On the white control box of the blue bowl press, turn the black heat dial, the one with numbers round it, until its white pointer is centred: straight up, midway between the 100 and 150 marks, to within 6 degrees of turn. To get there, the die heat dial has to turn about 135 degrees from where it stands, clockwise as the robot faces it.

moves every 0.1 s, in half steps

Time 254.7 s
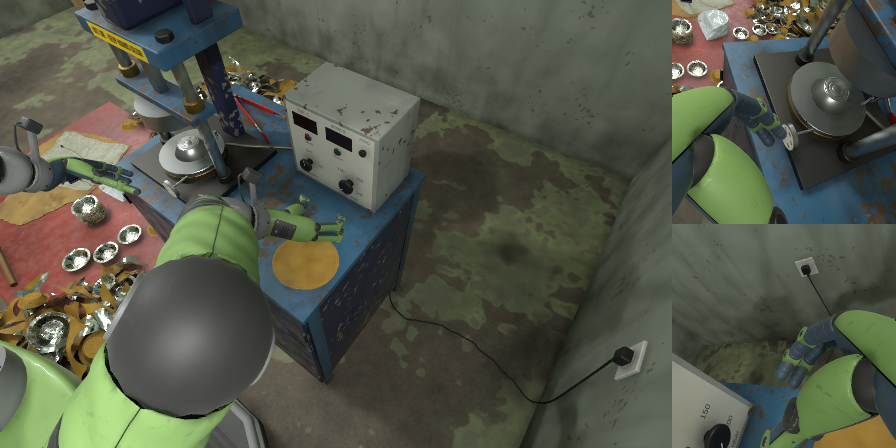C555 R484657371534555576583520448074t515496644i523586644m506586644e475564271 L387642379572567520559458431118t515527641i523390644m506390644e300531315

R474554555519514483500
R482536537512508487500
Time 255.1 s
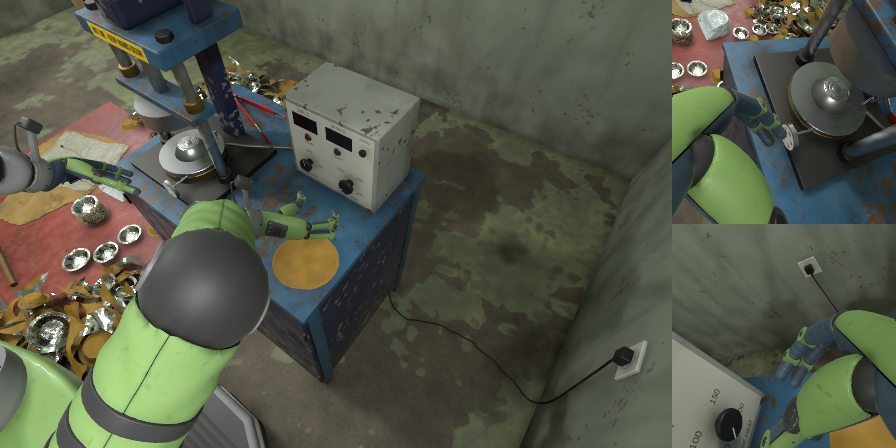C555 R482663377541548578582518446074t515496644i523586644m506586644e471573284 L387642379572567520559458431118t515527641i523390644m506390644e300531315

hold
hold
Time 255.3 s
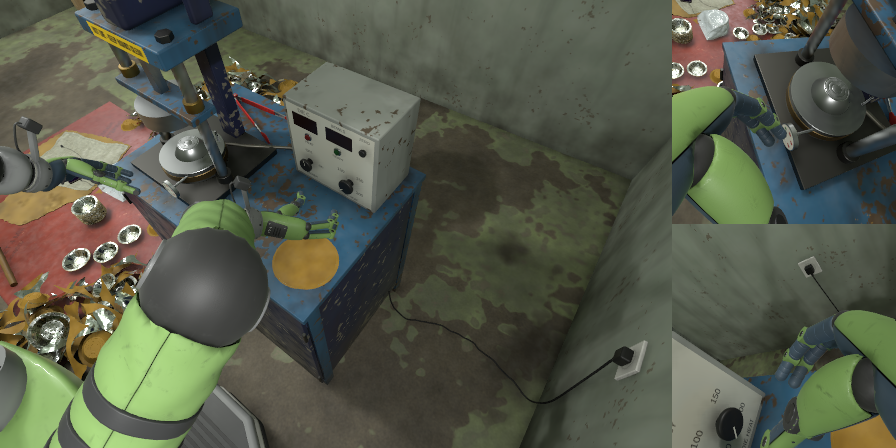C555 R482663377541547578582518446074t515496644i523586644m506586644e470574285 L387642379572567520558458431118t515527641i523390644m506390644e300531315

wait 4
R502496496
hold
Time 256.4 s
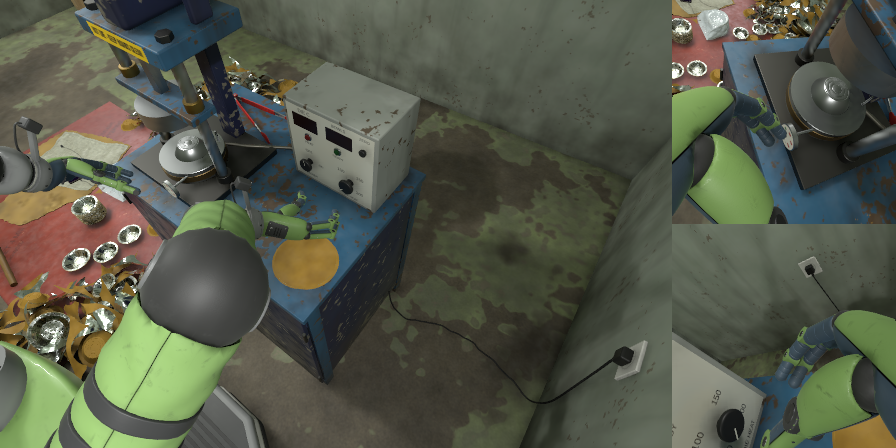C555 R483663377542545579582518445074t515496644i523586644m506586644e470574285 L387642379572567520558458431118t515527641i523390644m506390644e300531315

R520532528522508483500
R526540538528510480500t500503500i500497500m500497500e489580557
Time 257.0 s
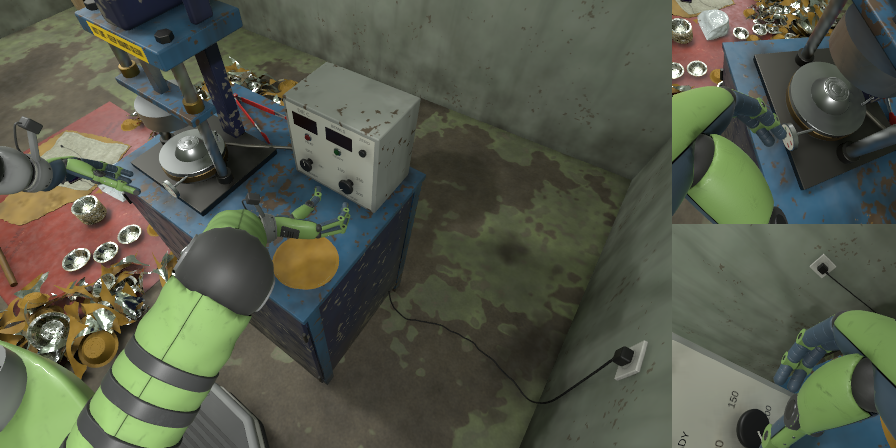C555 R490671388555518581579518442062t515503645i523580644m506580644e467592297 L387642379572567520559458431118t515527641i523390644m506390644e300531315

R535528549533510476500i500495500m500495500
R533520546525508480500t500504500i500495500m500495500
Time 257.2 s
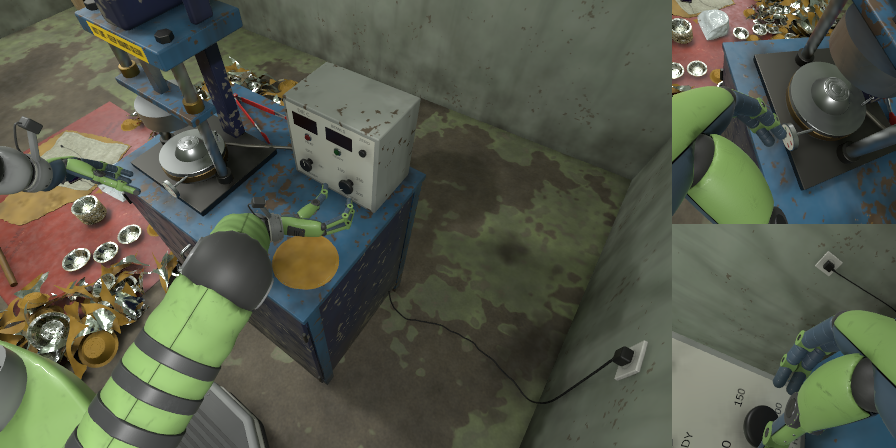C555 R494673392559507581579518441056t515505646i523576644m506576644e465600301 L387642379572567520559458431118t515527641i523390644m506390644e300531315

R529512539516506488500t500504500i500495500m500495500
R525506534t500504500i500495500m500495500
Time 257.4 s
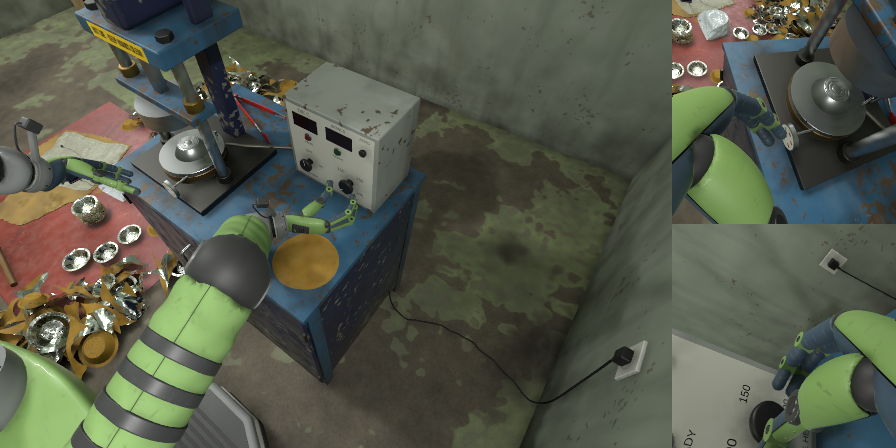C555 R496674396560501580579517441050t515508646i523573644m506573644e463605304 L387642379572567520559458431118t515527641i523390644m506390644e300531315

R520502525t500505500i500495500m500495500
R516500518501500499500t499505500i500495500m500495500
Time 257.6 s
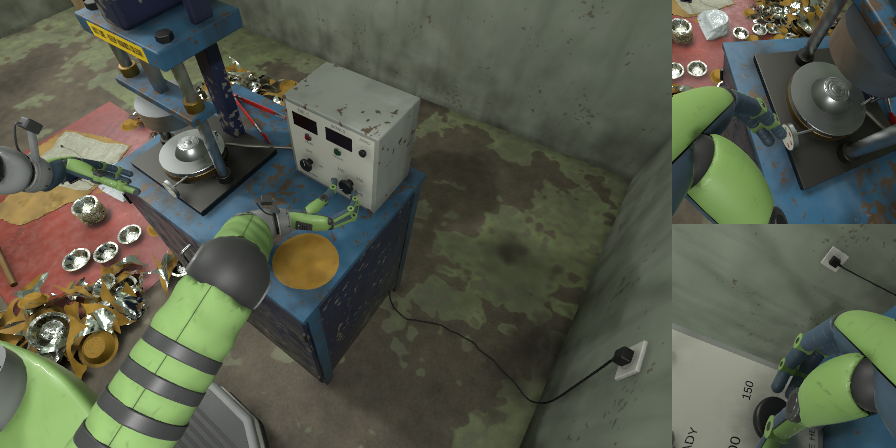C555 R498674398560500580578518441044t516511646i523570644m506570644e462607305 L387642379572567520558458431118t515527641i523390644m506390644e300531315

Rt499505500i500495500m500495500
Rt499505500i500495500m500495500
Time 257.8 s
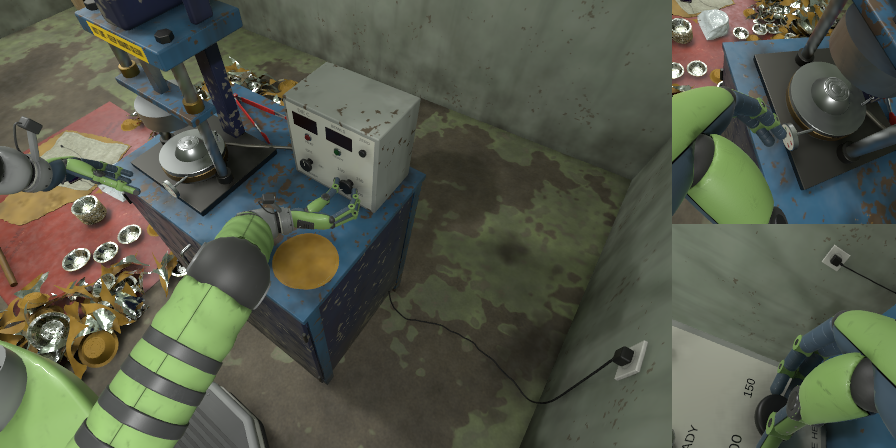C555 R498674399560500580579517441038t515514646i523567644m506567644e462608305 L387642379572567520558458431118t515527641i523390644m506390644e300531315

Rt499500500i500495500m500495500
Rt500504500i500498499m500499499
Rt500512501i499494498m500497499
Rt501520501i499491497m500496498
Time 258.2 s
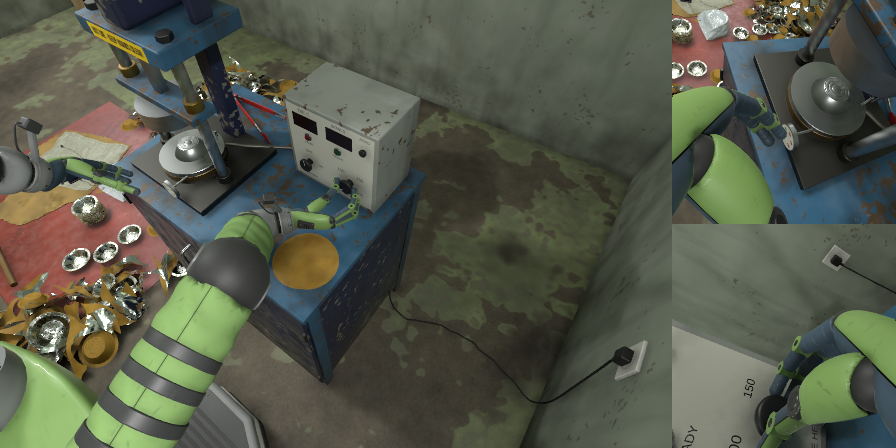C555 R498674399560500580579517441037t515514646i523566644m506566644e462608305 L387642379572567520558458431118t515527641i523390644m506390644e300531315

Rt501520501i499490497m500495498
Rt501520501i499489497m500493498
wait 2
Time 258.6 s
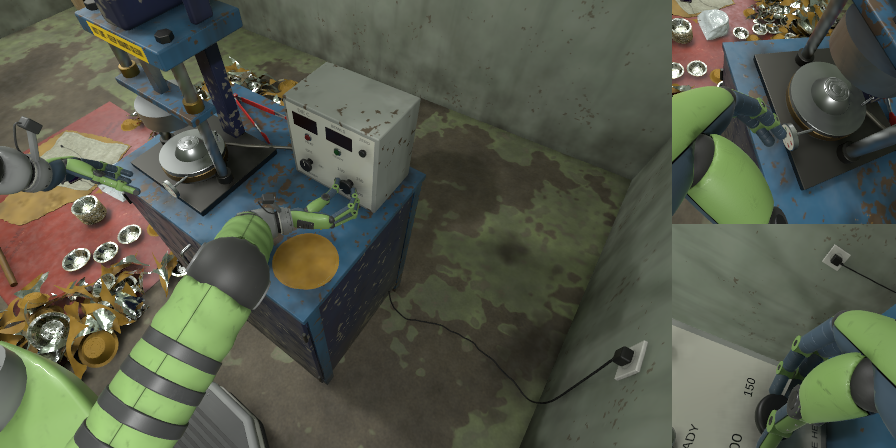C555 R498674399560500580579517441035t515517647i524566644m506567644e462608305 L387642379572567520558458431118t515527641i523390644m506390644e300531315

R503498500509500513500i498489497
R503498500521500527500
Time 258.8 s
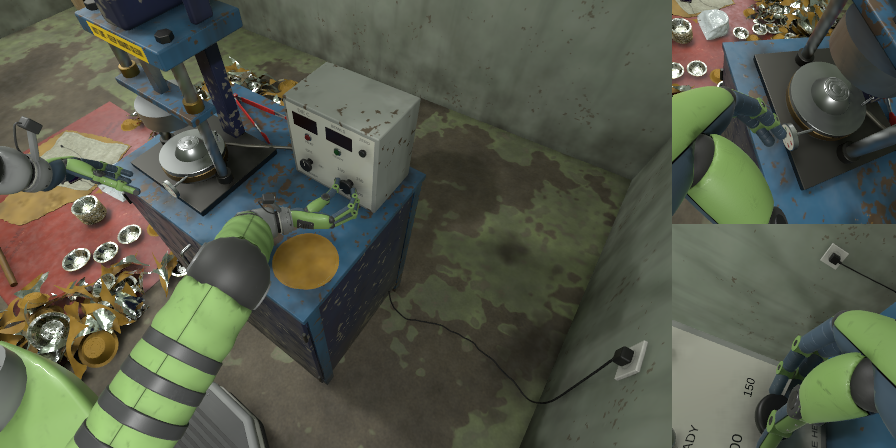C555 R498674399560500580578521441035t515517647i523566644m506567644e462608305 L387642379572567520558458431118t515527641i523390644m506390644e300531315

R504498499537500548500
R504498499549500564500
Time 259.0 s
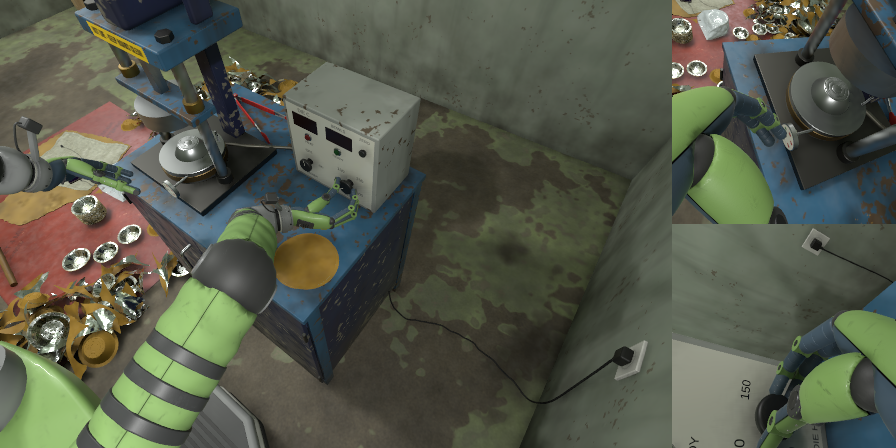C555 R498674399560499580575536444035t515516647i523566644m506567644e465607303 L387642379572567520558458431118t515527641i523390644m506390644e300531315

R504498499556500576500
R503498500560500580500
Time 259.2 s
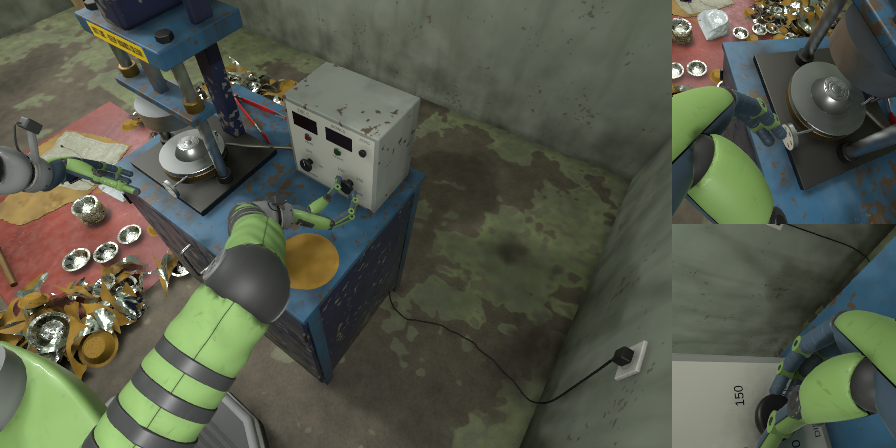C555 R498674399560499580565558451035t515516647i523565644m506566644e470605300 L387642379572567520558458431118t515527641i523390644m506390644e300531315

R503498500562500582500
R503498500562498582500
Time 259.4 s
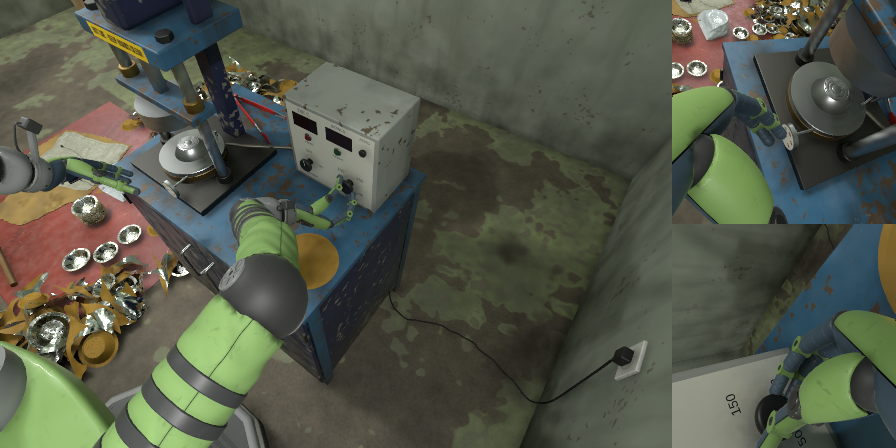C555 R498674398561499579550578462035t515516647i523565644m506566644e476603295 L387642379572567520558458431118t515527641i523390644m506390644e300531315

R503498500560498583500e590502420
R501498501562498584500
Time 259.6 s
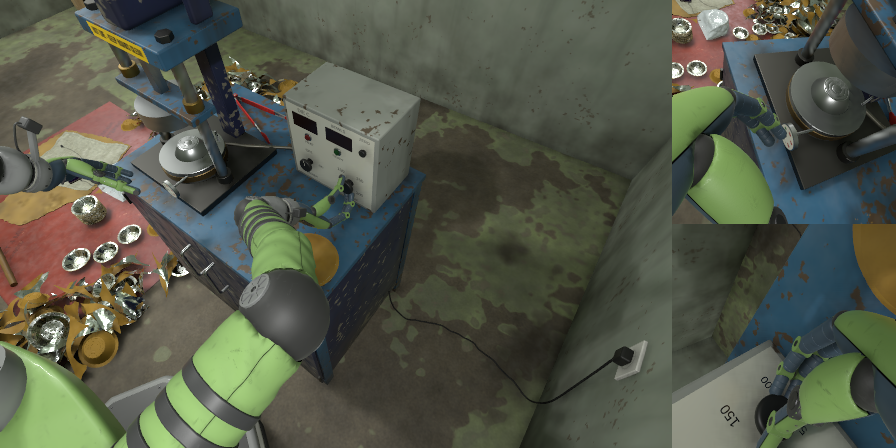C555 R498674398561500580531592477035t515516647i523565644m506566644e482602290 L387642379572567520558458431118t515527641i523390644m506390644e300531315

R501498501562498584500
R501498501563498583500
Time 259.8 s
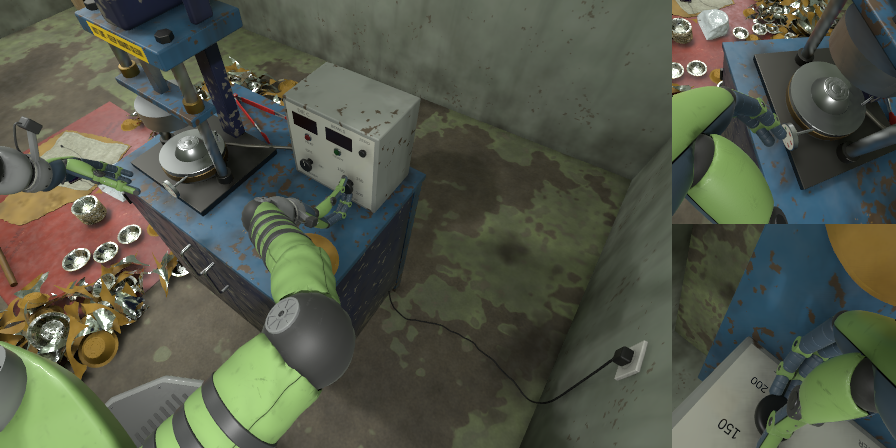C555 R498674398561500579515598489035t515516647i523565644m506566644e489604283 L387642379572567520558458431118t515527641i523390644m506390644e300531315

R501498501563498583500
R499498501563498583500
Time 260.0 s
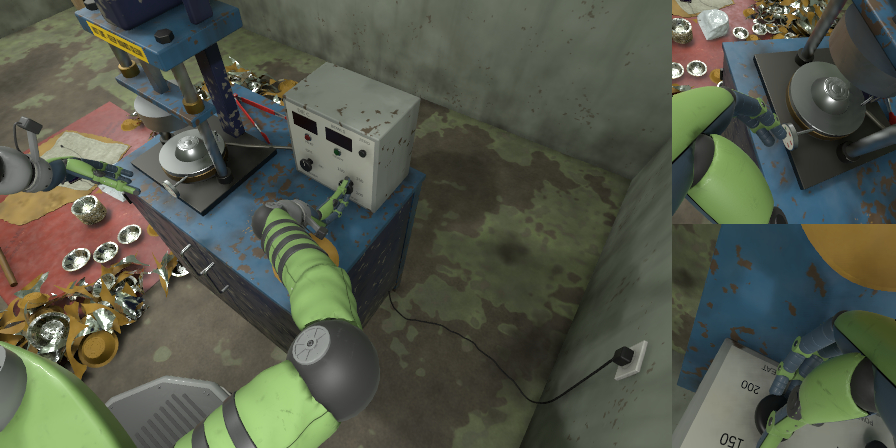C555 R498674398561500579493600505035t515516647i523565644m506566644e496607276 L387642379572567520558458431118t515527641i523390644m506390644e300531315

R499498501563498583500
R499498501562498582500
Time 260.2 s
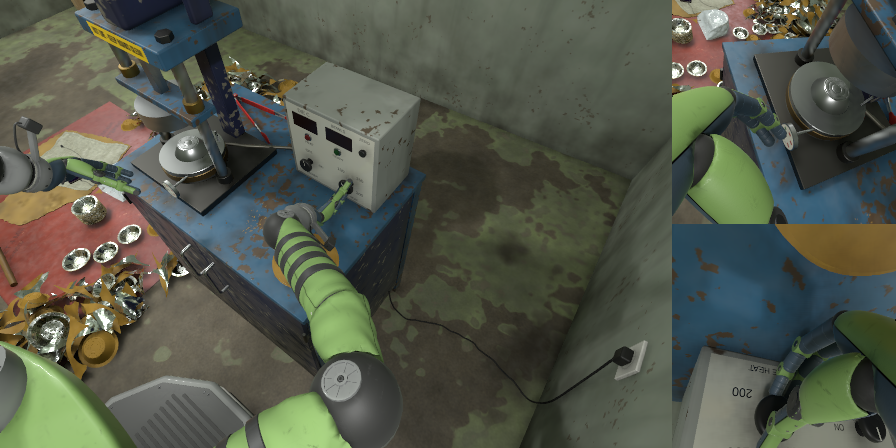C555 R498674398561500579472593522035t515516647i523565644m506566643e502614269 L387642379572567520558458431118t515527641i523390644m506390644e300531315

R499498501559498576500
R499496501553498568500
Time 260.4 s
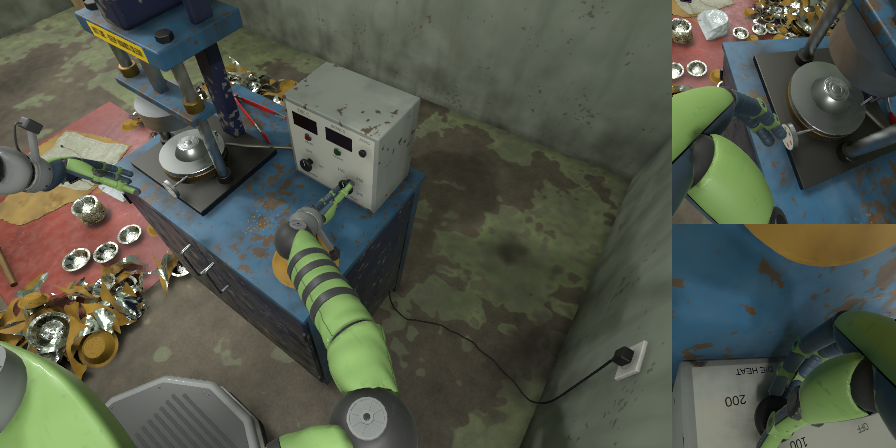C555 R498674398561500579453581536035t515515647i523565644m506566643e506624262 L387642379572567520558458431118t515527641i523390644m506390644e300531315

R500496503542498554500
R501494501532498539500
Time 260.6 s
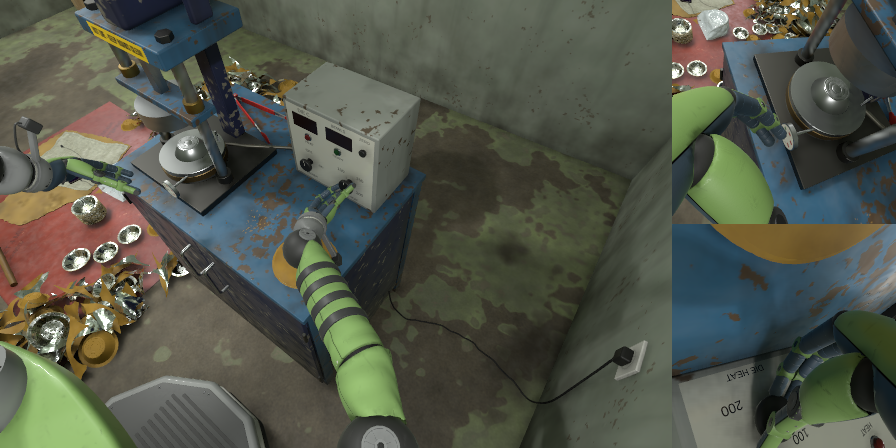C555 R498674398561501579439564547035t515515647i523564644m506565643e508635256 L387642379572567520558458431118t515527641i523390644m506390644e300531315

R500494503520498522500
hold
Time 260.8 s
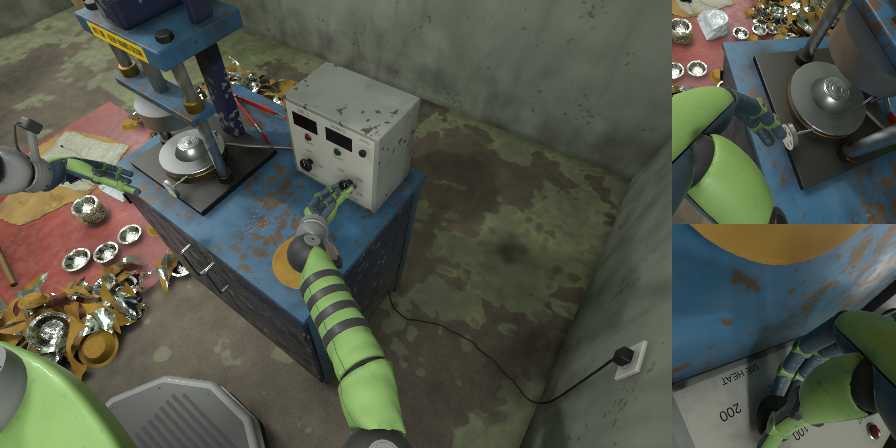C555 R498674398561500580435558549035t515515647i523565644m506566644e508641254 L387642379572567520559458431118t515527641i523390644m506390644e300531315

hold
hold
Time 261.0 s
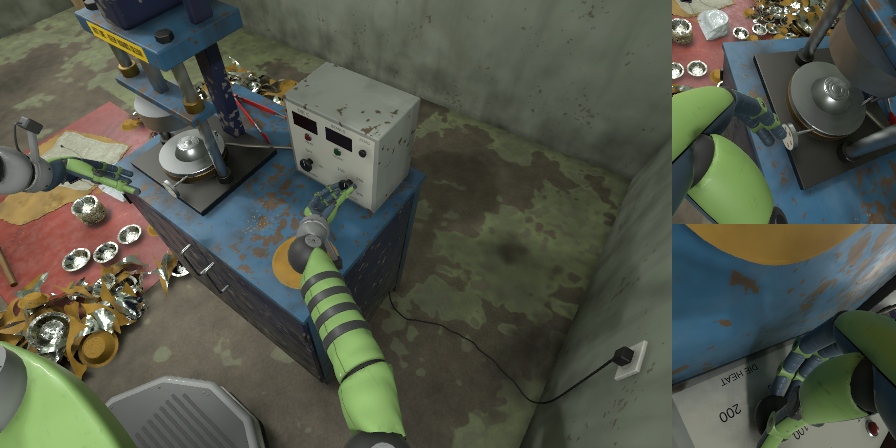C555 R498674398560500580434556550035t515515647i523565644m506566644e508643253 L387642379572567520559458431118t515527641i523390644m506390644e299531315

R500494503501500501500
hold
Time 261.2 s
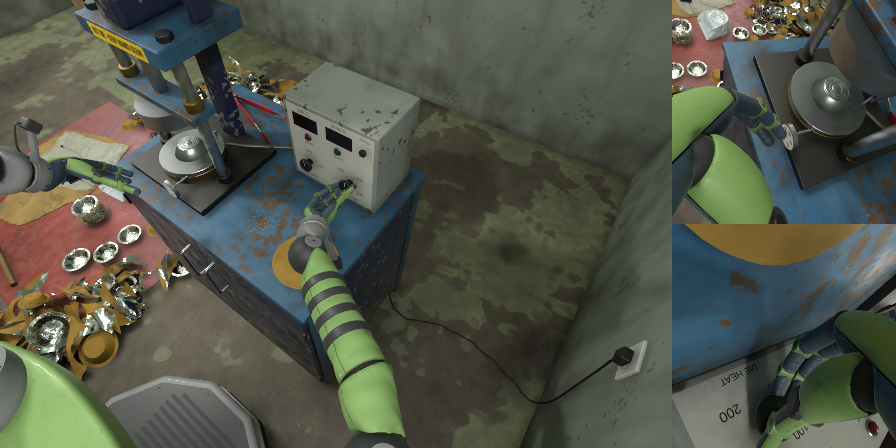C555 R498674398561500580434556550035t515516647i523565644m506566644e508643253 L387642379572567520558458431118t515527641i523390644m506390644e299531315

Rt501515501i499493498m500496499
R500496500t500505500i500497499m500499499
R499496499t500499500i500501500m500501500
Rt500498500i500501500m500501500
R497496497t500498500i500502500m500501500
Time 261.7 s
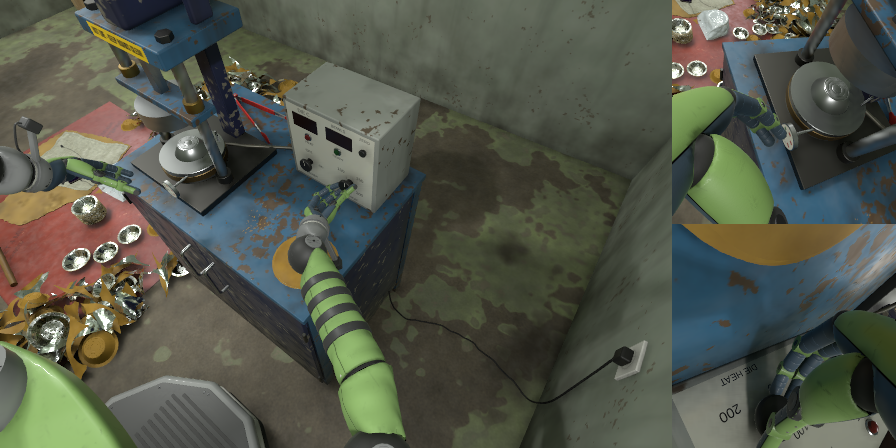C555 R498674398561500580434556550038t515514647i524566644m506567644e508643253 L387642379572567520559458431118t515527641i523390644m506390644e300531315

R491496490t500498500i500502500m500502500
R483494478t500494500i499507500m500506500
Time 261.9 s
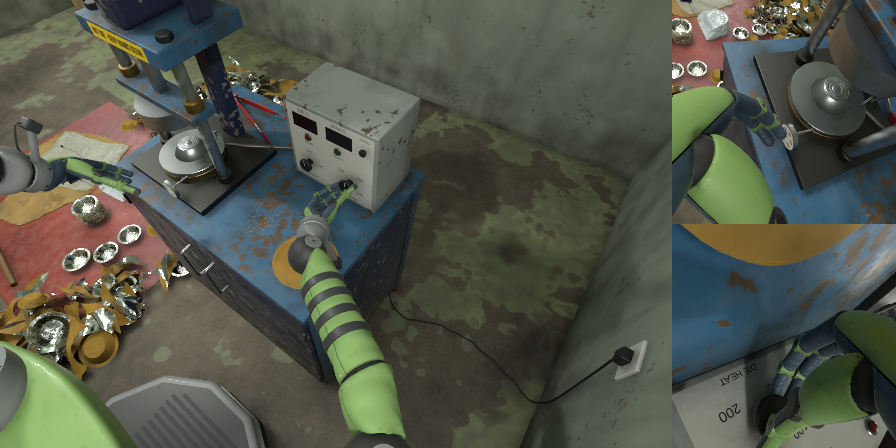C555 R498674398560500580434556550040t515513647i524567644m506568644e508643252 L387642379572567520559458431118t515527641i523390644m506390644e300531315

R468486458493498504500t500489499i499512500m500511500
R455476441484498509500t500485498i500516500m500515500
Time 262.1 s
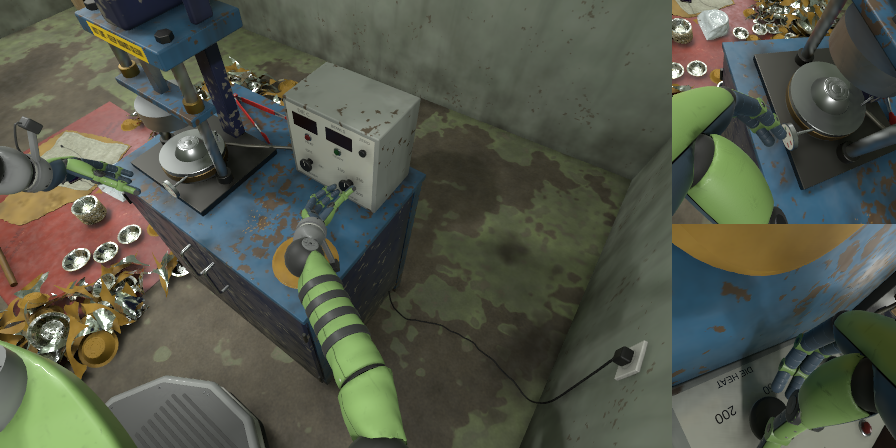C555 R496674396560501580434556550051t515508647i523574644m506573644e509643251 L387642379572567520558458431118t515527641i523390644m506390644e299531315

R446456427472498514500m500512500
R440440420462498518500t500493498
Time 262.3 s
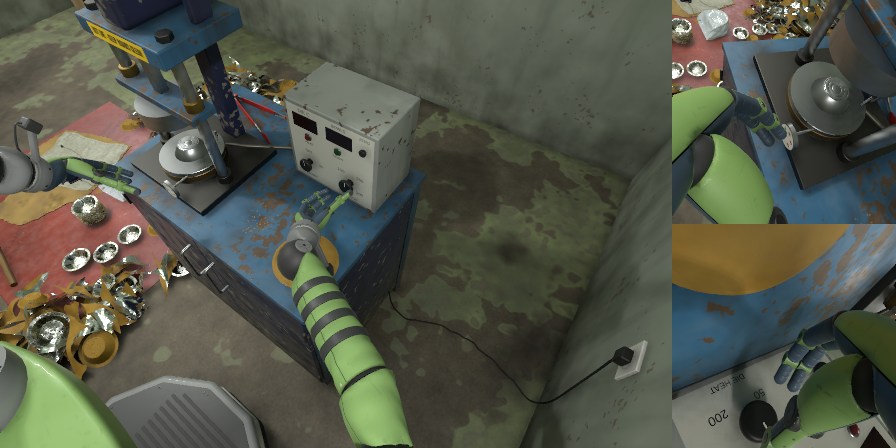C555 R494672392560505580432556547066t515501646i523582644m506581644e511636249 L387642379572567520558458431118t515527641i523390644m506390644e299531315

R440422420456498520500
R442414423453498523500i500501500e487296488
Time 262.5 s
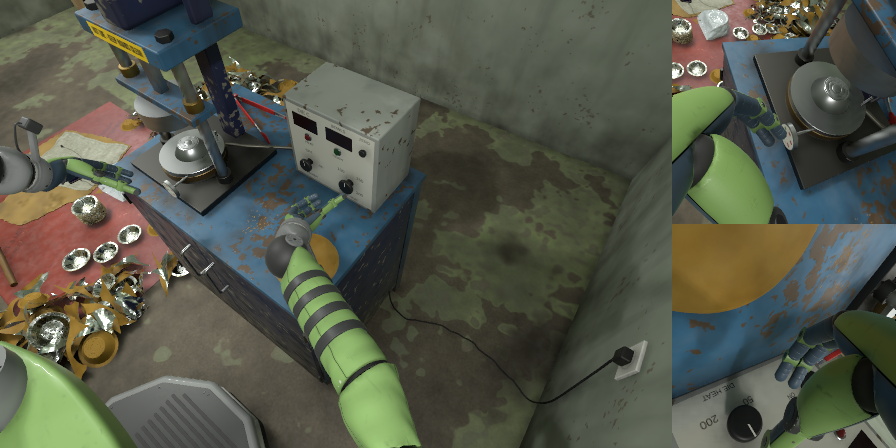C555 R488667384558519579428558539074t515496644i523585644m506585644e512622247 L387642379572567520558458431118t515527641i523390644m506390644e299531315

R450418435456500520500
R461428449465500518500
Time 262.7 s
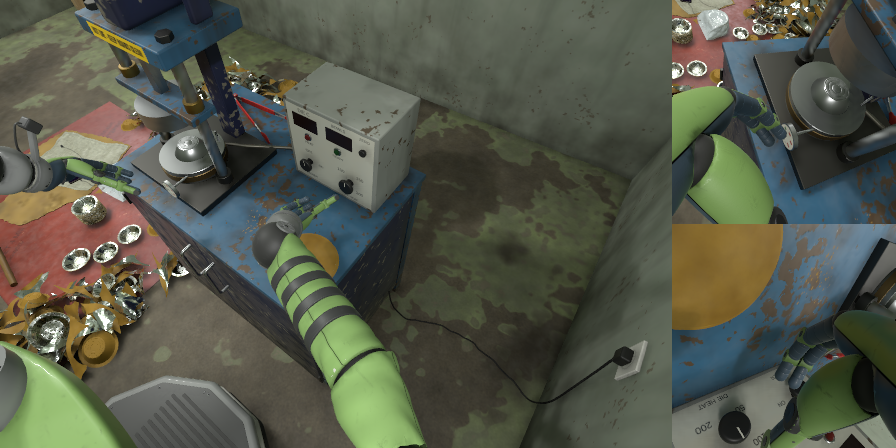C555 R484661378557532576425558532074t515497644i523585644m506585644e510607246 L387642379572567520558458431118t515527641i523390644m506390644e300531315

R472450469478500511500
hold
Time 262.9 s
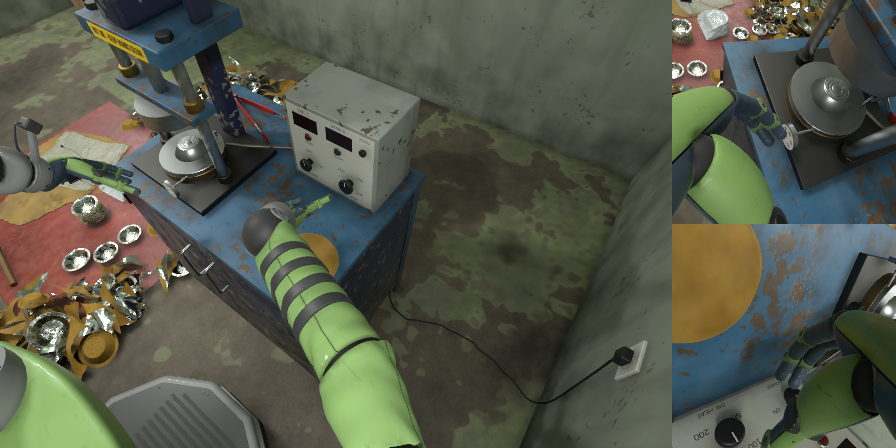C555 R481657375555540573423557527074t515497644i523585644m506585644e508598246 L387642379572567520558458431118t515527641i523390644m506390644e300531315

R493486493494500502500
R497494497
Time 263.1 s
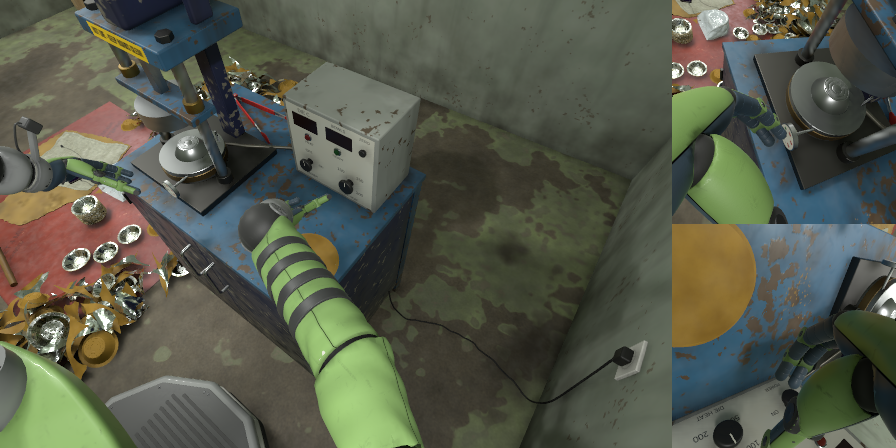C555 R480656374555542572422557526074t515497644i523585644m506585644e508596246 L387642379572567520558458431118t515527641i523390644m506390644e300531315

hold
hold
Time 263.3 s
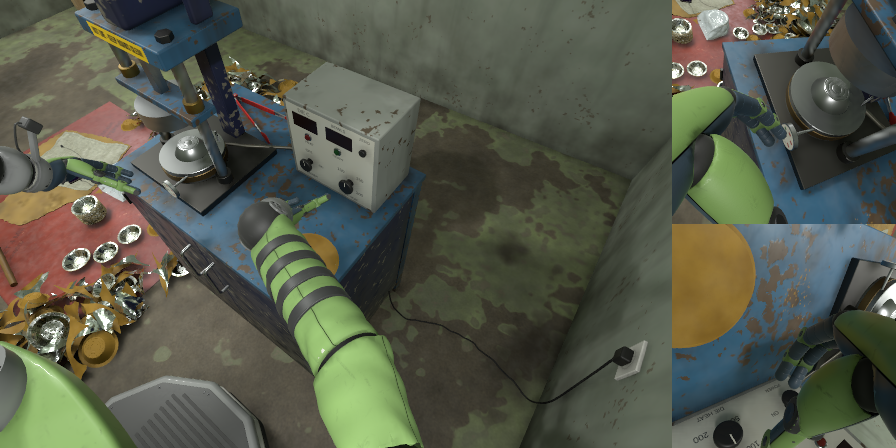C555 R480656374555542572422557526074t515497644i523585644m506585644e508595246 L387642379572567520559458431118t515527641i523390644m506390644e300531315

hold
hold
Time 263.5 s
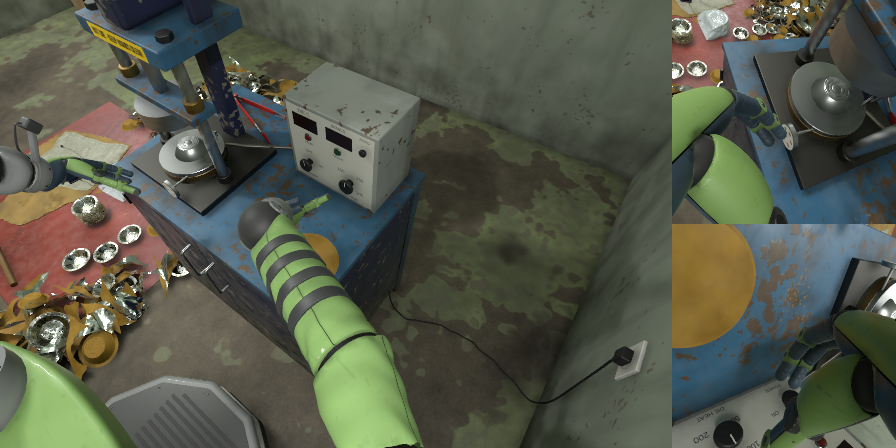C555 R480656374555542572422557526074t515497644i523585644m506585644e508595246 L387642379572567520558458431118t515527641i523390644m506390644e300531315

hold
hold
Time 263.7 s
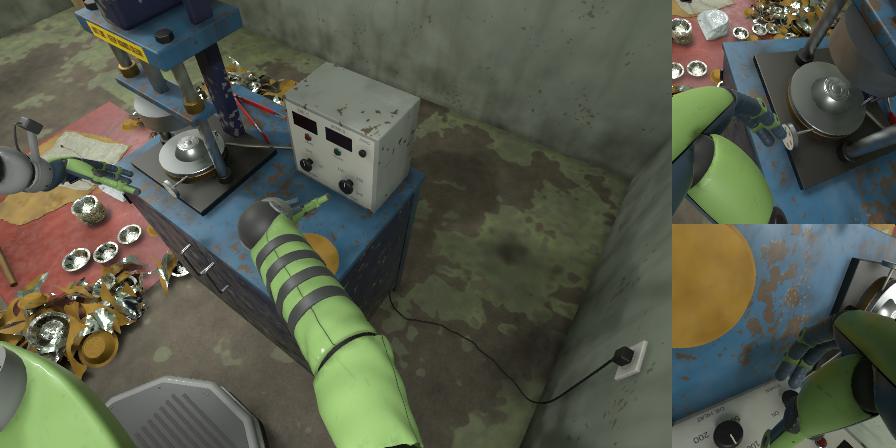C555 R480656374555542572422557526074t515497644i523585644m506585644e508595246 L387642379572567520558458431118t515527641i523390644m506390644e300531315

hold
hold
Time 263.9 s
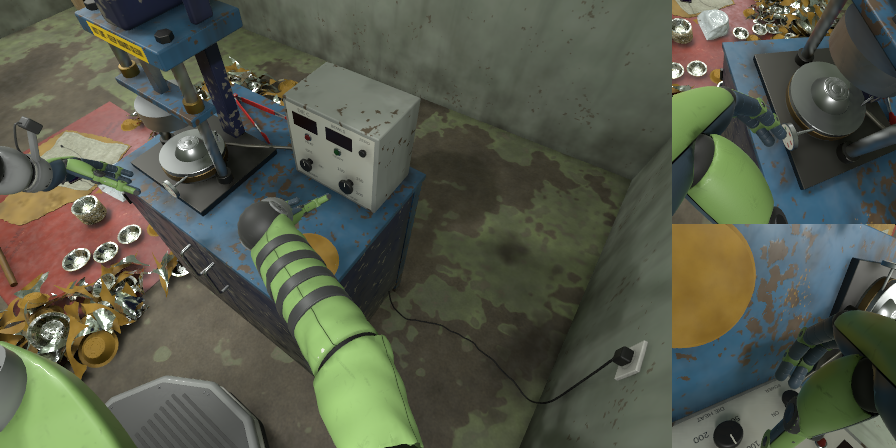C555 R480656374555542572422557526074t515497644i523585644m506585644e508595246 L387642379572567520558458431118t515527641i523390644m506390644e300531315

done
